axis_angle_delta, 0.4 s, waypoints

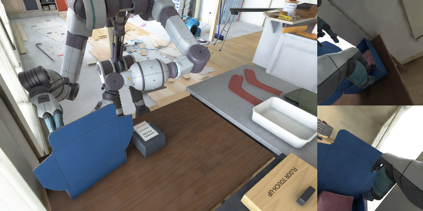R 563 -514 233, 50 0 -87, 86 -10 49, 49, tips 21 11 153, 21 106 155, 9 54 92. L 454 -348 67, 24 5 -97, -20 98 0, 0, tips 22 -41 153, 25 -66 155, 9 -56 79. Base. Camera 1116 -518 736, -63 47 -61, 58 82 3

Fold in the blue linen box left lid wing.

right position: 0.1 0.0 0.0; gripper: 4.9; thumb: 0.0 0.0 0.0; index: 0.0 0.0 0.0; middle: 0.0 0.0 0.0
left position: 1.3 1.6 0.0; rotation: 0.02 0.04 -1.00 4.0; thumb: 0.0 -0.9 -0.2; index: 0.1 0.9 -0.3; middle: 0.0 0.0 0.0
base: -0.1 0.0 0.0
